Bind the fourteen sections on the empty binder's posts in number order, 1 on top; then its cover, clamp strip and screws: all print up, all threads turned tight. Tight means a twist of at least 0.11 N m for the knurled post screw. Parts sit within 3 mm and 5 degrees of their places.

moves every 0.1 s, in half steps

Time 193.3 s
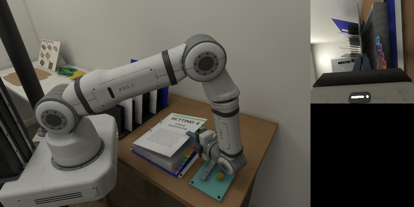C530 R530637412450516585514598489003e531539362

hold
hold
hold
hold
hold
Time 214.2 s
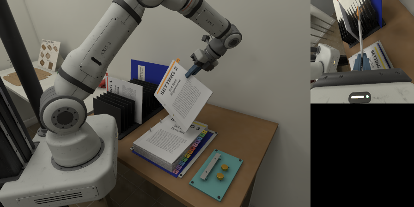C530 R534586447435572525573549547003e499498397

R493524455496528529500
R495526454494528529500
R497526454494530529500
R495528454496530529500
R495530454499530531500
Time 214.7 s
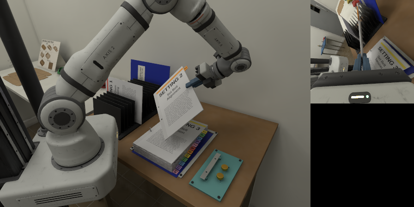C530 R533593436428556541568568527003e506502389

R495532454497528531500
R497536456497528531500
R499536456496528529500
R499538454496530529500
R499540454496530529500
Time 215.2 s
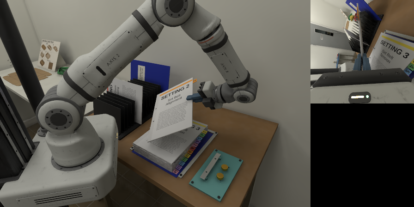C530 R532603425428538558553584510003e514509380

R497544456496530529500
R499544456496528529500
R501546455497528531500
R500548458497528531500
R498550462496528529500
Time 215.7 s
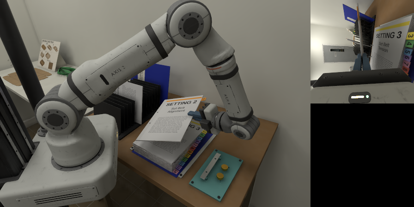C530 R532615414438523575531595496003e522519369

R496552472498528527500
R494556485498526527500
R491552497497522523500
R492540503498514516500
R494522503499508508500
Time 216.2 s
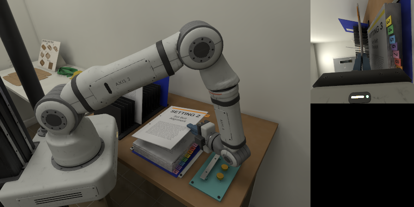C530 R531627411449514585512599491003e528530362

hold
hold
hold
R498508502
R500516502502498500500
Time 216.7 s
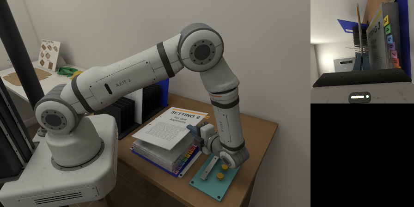C530 R531628412450515585512599490003e529532362

R500522502
R500522500
R500526500
R500530500
R500520500
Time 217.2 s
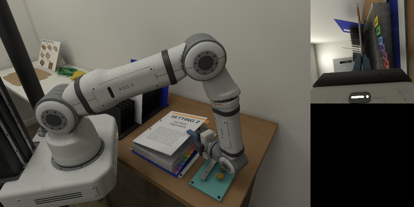C530 R531635412449514585512599491003e531538362

hold
hold
R498498500
hold
R500498500500500500527
R500498500
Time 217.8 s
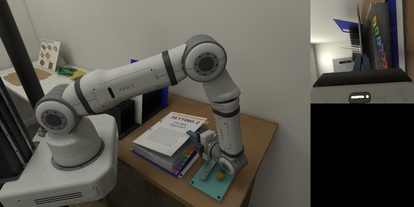C530 R531635412449515585513599490005e531539362

hold
hold
hold
hold
R509500493
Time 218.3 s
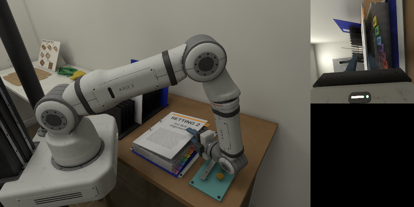C530 R531635412449515585512599491030e531539362

R523498480
R536490470
R538474468
R520454485501496496483
R490432512502488488500
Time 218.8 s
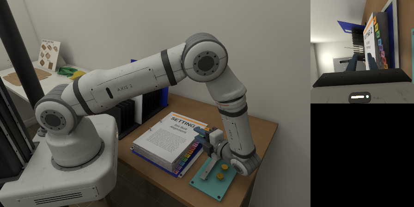C530 R537629407448515584514599491030e530537359

R457428539503480479500
R441440554502474475500
R436454556504470473500
R436460558504468471500
R436460558504470471500
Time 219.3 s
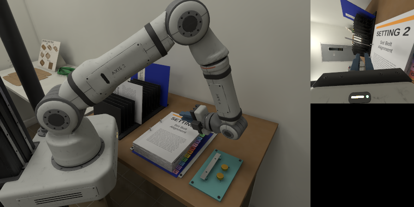C530 R523616420435527571538593500013e522518372

R436458558504470471500
R436460556504470471500
R438460558504470471500
R438460558504470471500
R440460558504470471500
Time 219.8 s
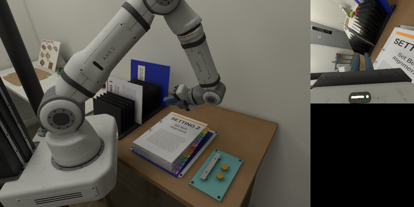C530 R507606435427543554558580515013e507502387

R440460558504470471500
R440460558504470471500
R440460558504470471500
R442462558504470471500
R442462558504470471500
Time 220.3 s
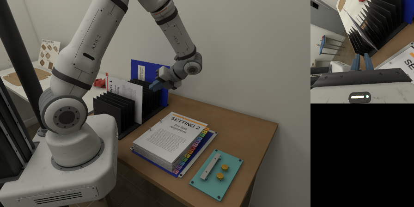C530 R493596450429560536570563534013e488489396

R440464560504470471500
R439468562504470471500
R435474567504470471500
R432482571504470471500
R429490576504470471500
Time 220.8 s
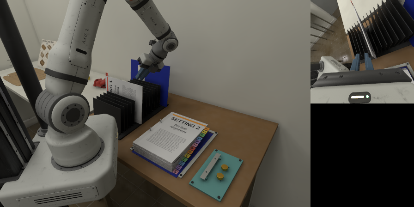C530 R476589467439577520572544554013e470482402

R423498579504472471500
R422506583504472471500
R421510581504472473500
R425512580502474475500
R434510571503478477500
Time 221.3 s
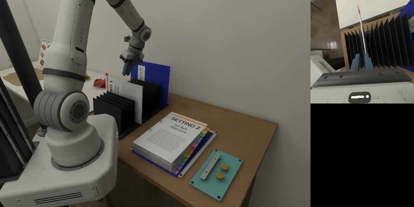C530 R457591487455589509565526571013e456483412

R450508554503482481500
R469504533502488490500
R486502514
hold
hold
